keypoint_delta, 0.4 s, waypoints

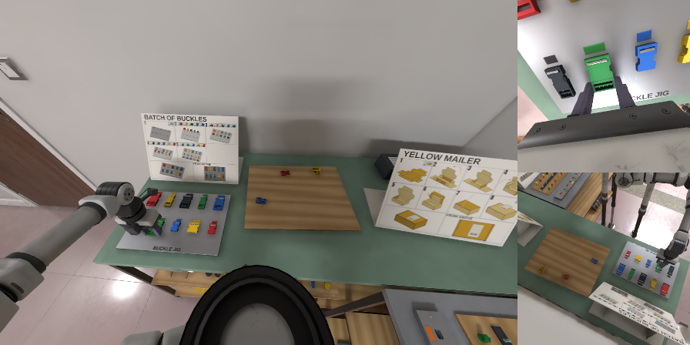R -383 599 272, 0 100 -2, 100 0 -7, 37. Base. Camera 627, 0 73 69, 100 0 0

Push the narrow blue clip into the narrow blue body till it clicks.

R500492499488500504512500501 B500500500
